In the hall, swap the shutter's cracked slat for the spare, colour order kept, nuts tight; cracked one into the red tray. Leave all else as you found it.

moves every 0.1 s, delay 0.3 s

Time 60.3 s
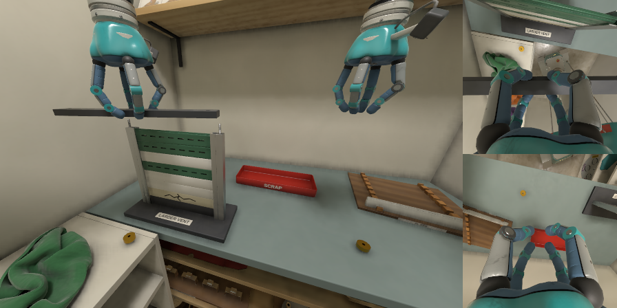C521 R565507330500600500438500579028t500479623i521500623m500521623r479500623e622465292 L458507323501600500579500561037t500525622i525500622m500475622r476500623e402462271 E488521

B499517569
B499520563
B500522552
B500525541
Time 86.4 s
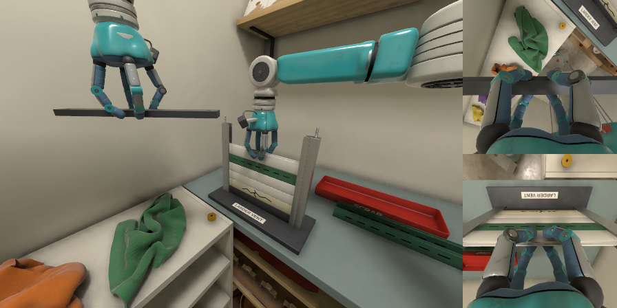C521 R521543355500600500495500600014t500486622i514500622m500513623r487500623e579485309 L458507323501600500579499561037t500525622i525500622m500475622r476500622e404461274 E488521

Rt500517489 Li472505485m498527486r530505483
Li472505485m498527486r530505483
Li472505485m498527486r530505483
R500493499 Li472505485m498527486r530505483
R500485499 Li472505485m498527486r530505483
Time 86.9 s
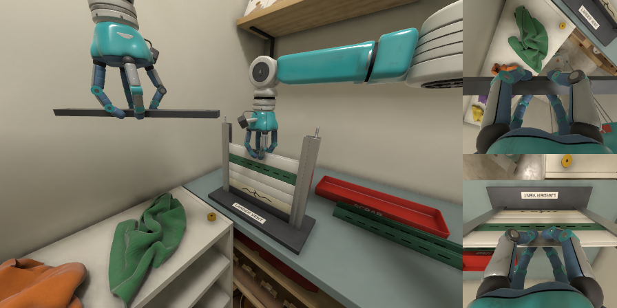C521 R521543355500600500495500600011t500488622i513500622m500512622r488500622e579485309 L458507323501600500579499561037t500525622i525500622m500475622r476500622e404461274 E488521

R501472499e503483501 Li472505485m498527486r530505483
R501459498 Li472505485m498527486r530505483
R501451498 Li472505485m498527486r530505483
R500448499 Li472505485m498527486r530505483
R501447499 Li472505485m498527486r530505483
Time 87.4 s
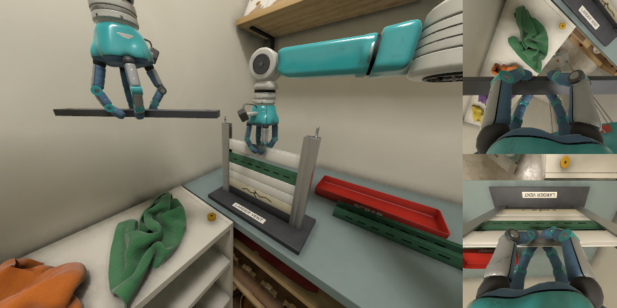C521 R522537355500600500495500600011t500488622i513500622m500512622r488500622e580481309 L458507323501600500579500561037t500525622i525500622m500475622r476500622e404461274 E488521

R502448498 Li472505485m498527486r530505483
R508456494 Li472505485m498527486r530505483
R519469488 Li472505485m498527486r530505483
R531483481e536493493 Li472505485m498527486r530505483
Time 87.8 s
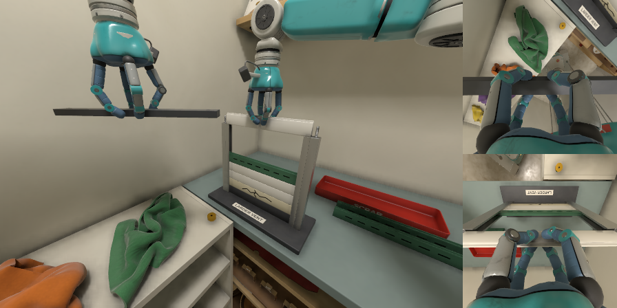C521 R522515355500600500495500600011t500488622i513500622m500512622r488500622e579470310 L458507323501600500579499561037t500525622i525500622m500475622r476500622e404461274 E488521

R540496476e549499488 Li472505485m498527486r530505483
R545502473500499500500e551502485 Li472505485m498527486r530505483
R545503472 Li472505485m498527486r530505483
R545503472500500500500 Li472505485m498527486r530505483
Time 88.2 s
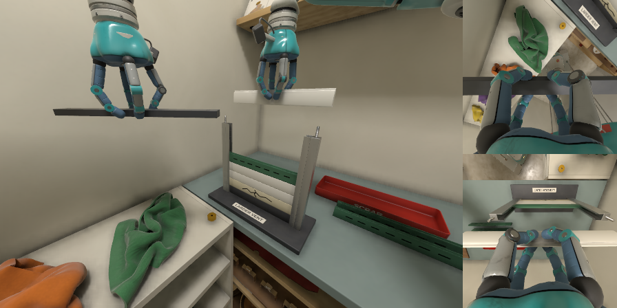C521 R530501350500600500495500600011t500488622i513500622m500512622r488500622e587464308 L458507323501600500579499561037t500525622i525500622m500475622r476500622e404461274 E488521

R545503473 Li472505485m498527486r530505483
R546503472500500500500 Li472505485m498527486r530505483
R545503472 Li472505485m498527486r530505483
R543505473 Li472505485m498527486r530505483
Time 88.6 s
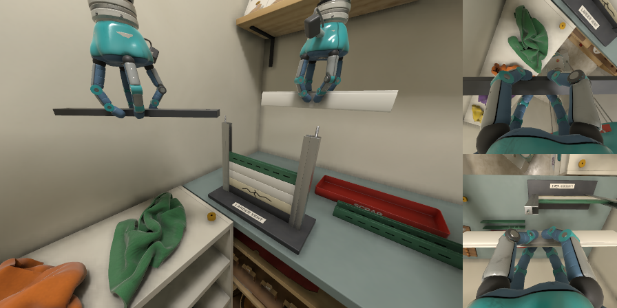C521 R549503339499600501494499600011t500488622i513500622m500512622r488500622e610465299 L458507323501600500579499561037t500525622i525500622m500475622r476500622e404461274 E488521

R541508476 Li472505485m498527486r530505483
R537513479 Li472505485m498527486r530505483
R533519482 Li472505485m498527486r530505483
R529525486 Li472505485m498527486r530505483
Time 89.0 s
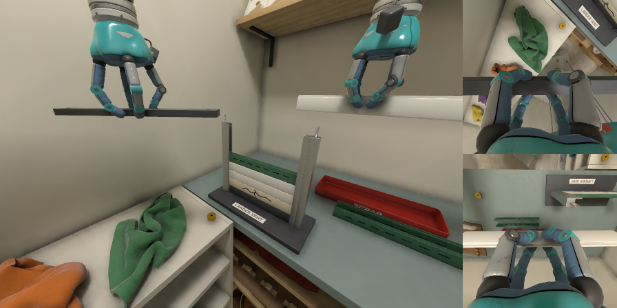C521 R571506326499600501494499600011t500488622i513500622m500512622r488500622e632463280 L458507323501600500579499561037t500525622i525500622m500475622r476500622e404461274 E488521

R525531490 Li472505485m498527486r530505483
R520538493 Li472505485m498527486r530505483
R516542496 Li472505485m498527486r530505483
R514546499 Li472505485m498527486r530505483
